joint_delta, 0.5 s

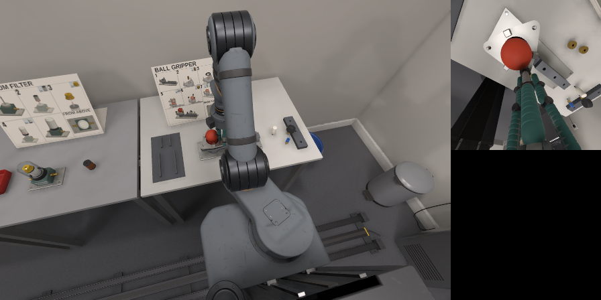R joints -22 25 35 129 -5 18 -88, 497 44 109, 1 0 -100, 99 -15 1, 25. Torso joints 825. Camera 6 153 843, 51 -12 -85, -23 -97 0

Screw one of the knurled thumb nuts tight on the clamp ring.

R506493460502490544491503
